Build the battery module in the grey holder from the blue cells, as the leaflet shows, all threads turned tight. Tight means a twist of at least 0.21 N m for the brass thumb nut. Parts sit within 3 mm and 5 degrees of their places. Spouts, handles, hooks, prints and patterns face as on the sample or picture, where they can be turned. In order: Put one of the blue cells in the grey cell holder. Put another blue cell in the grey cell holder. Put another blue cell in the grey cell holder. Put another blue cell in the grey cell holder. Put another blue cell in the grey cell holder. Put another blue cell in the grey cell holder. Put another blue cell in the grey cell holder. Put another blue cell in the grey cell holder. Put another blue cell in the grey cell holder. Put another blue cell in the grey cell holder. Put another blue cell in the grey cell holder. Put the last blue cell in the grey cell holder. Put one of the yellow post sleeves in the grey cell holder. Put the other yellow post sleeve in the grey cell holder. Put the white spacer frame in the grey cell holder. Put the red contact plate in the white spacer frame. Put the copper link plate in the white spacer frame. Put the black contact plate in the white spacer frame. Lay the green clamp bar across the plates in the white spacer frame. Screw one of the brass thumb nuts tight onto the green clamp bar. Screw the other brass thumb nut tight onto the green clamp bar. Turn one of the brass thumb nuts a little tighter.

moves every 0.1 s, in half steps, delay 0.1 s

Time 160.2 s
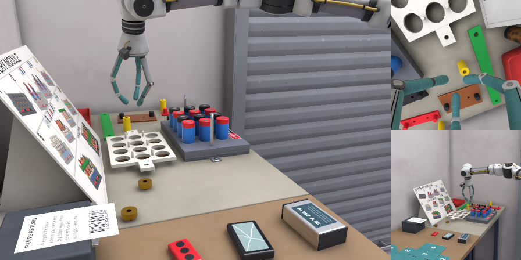C518 R455553489490596525421477556029t500479699i518511700m482510700e555479480

R479546504
R492536502
R500518500
hold
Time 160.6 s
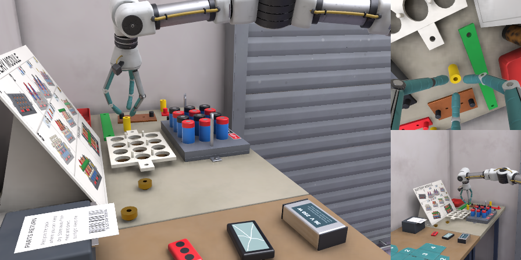C518 R448561491488595530421473555029t500479699i518511700m482510700e551488470

hold
hold
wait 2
R508508498
R509520500
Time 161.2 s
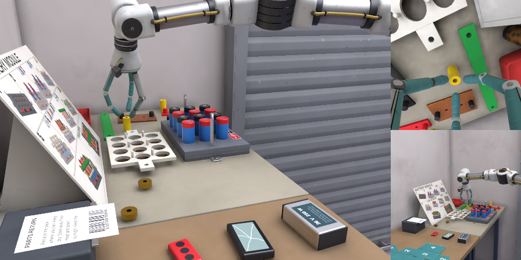C518 R448562491488595530421472555029t500479699i518511700m482510700e551489469

R509530500
R508528498t500503500i497498500m503498500
R508520498t500505500i495497500m505497500
R508510498
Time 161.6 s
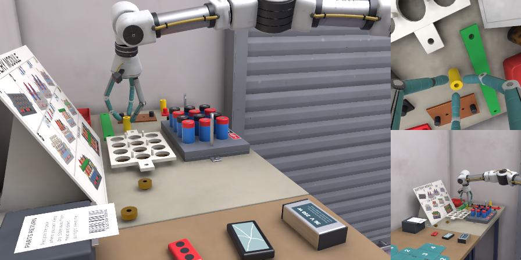C518 R448566491488595530421472555028t500479699i518510700m483510700e551491470

Rt500505500i495497500m505497500
Rt500505500i499499500m501499500
Rt500504499i494496498m506496498
R508496498t500509496i486492494m514492494
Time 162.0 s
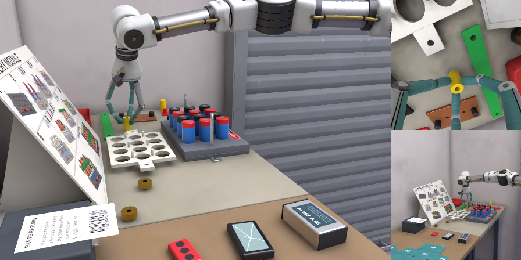C518 R448568491488595530421472555019t500485700i514508700m486508700e551492470

R508486498t500514494i478487490m522487490
R509470495t500515494m522488490
R517444489e503468510
R527420479500502500500m521490491e516444527
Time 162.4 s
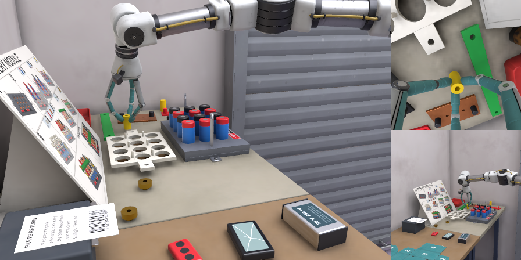C518 R449566491488595530421472555015t500487698i513508699m488506699e551491471

R550406463e529420557
R573406444500504500500m521491492e540414569
R589420429500504500500e545418569
R600436419500506500500
